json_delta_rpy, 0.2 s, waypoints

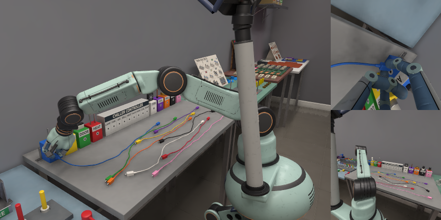R 561 492 867, 54 1 -84, 84 0 54, 19, tips 0 28 101, 12 1 144, -12 3 144. Base. Camera -253 933 1354, 53 -77 -34, -82 -57 1

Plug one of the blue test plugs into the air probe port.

{"arm": {"position": {"x": -12.2, "y": -1.4, "z": 7.4}, "rotation": {"roll": 0.2, "pitch": 0.7, "yaw": 0.5}, "grip": 0.10, "thumb": {"thumb_x": 0.0, "thumb_y": 0.1, "thumb_z": -0.1}, "index": {"index_x": -20.6, "index_y": -0.8, "index_z": -10.9}, "middle": {"middle_x": 20.7, "middle_y": -2.6, "middle_z": -11.4}}, "base": {"forward": 0.1, "left": 0.0, "turn_left": 0.0}}
